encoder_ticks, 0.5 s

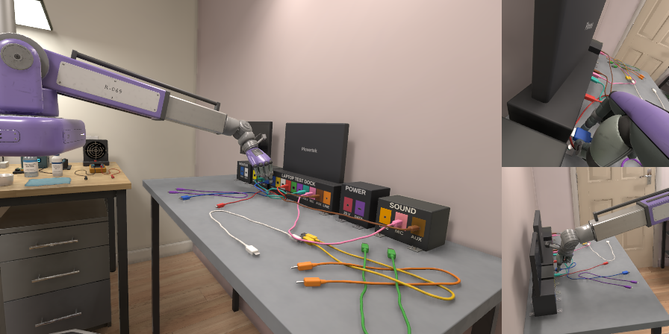R joints -16 78 205 -42 -74 117, 778 83 53, 29 2 -96, 10 -100 1, 0, tips 15 36 121, 16 64 122, 7 33 70, -8 29 64, -17 31 56. Torso joints 682. Base. Camera 355 -847 248, 35 93 -14, 94 -34 5
1864,2936,205,1574,1205,3378,0,15,36,121,16,64,122,7,33,70,-8,29,64,-17,31,56,682,0,0,2048

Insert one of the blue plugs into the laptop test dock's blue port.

1861,2931,205,1564,1229,3438,0,20,64,107,21,32,110,7,33,70,-8,29,63,-16,31,57,682,0,0,2048
